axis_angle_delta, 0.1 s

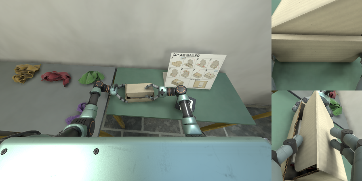R 483 -89 109, 19 92 -33, 79 5 61, 48, tips 0 -34 146, 12 31 147, -12 32 147. L 515 77 35, 2 -88 -47, -100 -2 0, 126, tips 0 81 141, 12 -79 142, -12 -77 144. Base. Head 0 58. Camera 121 0 713, 53 0 -85, 0 -100 0

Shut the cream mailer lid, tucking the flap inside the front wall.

right position: 0.1 -0.1 -0.1; rotation: -0.68 -0.69 -0.24 0.2; gripper: 4.6; thumb: 0.0 0.1 0.0; index: 0.0 0.0 0.0; middle: 0.0 -0.2 0.0
left position: 0.0 0.0 -0.1; rotation: 0.06 0.04 -1.00 0.5; thumb: 0.0 -3.4 0.9; index: 0.0 2.4 0.7; middle: 0.0 3.5 0.8
base: 0.0 0.0 0.0
